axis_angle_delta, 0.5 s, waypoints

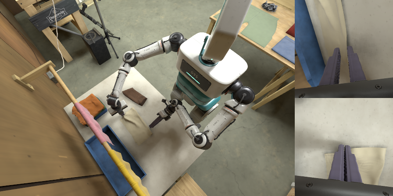R 557 -238 28, -4 1 -100, -99 11 4, 2. L 438 -14 38, 79 -8 -61, -61 7 -79, 16. Base. Camera 611 214 1152, -24 -35 -91, -78 62 -4

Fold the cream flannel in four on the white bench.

right position: 1.3 1.0 0.1; rotation: 0.05 -0.09 0.99 3.5; gripper: 0.0
left position: 0.0 0.0 0.0
base: 0.0 0.0 0.0
